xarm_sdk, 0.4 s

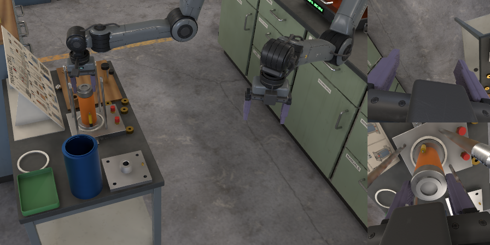R 192 -682 199, 0 0 -100, -30 95 0, 57. L 460 -55 380, 0 0 -100, 0 -100 0, 94. Base. Camera 1417 -209 1191, -74 -6 -67, -11 99 4
right.set_servo_cartesian([192.2, -681.7, 199.2, 179.9, -0.2, -162.7])
right.set_gripper_position(518)
left.set_servo_cartesian([460.3, -54.9, 380.1, -180.0, 0.0, 0.0])
left.set_gripper_position(850)
base.move(0.0, 0.0, 0.0)

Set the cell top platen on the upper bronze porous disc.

right.set_servo_cartesian([192.1, -681.7, 199.1, 179.9, -0.2, -162.7])
right.set_gripper_position(653)
left.set_servo_cartesian([460.3, -55.2, 380.1, -180.0, 0.0, 0.0])
base.move(-0.1, 0.0, 0.0)
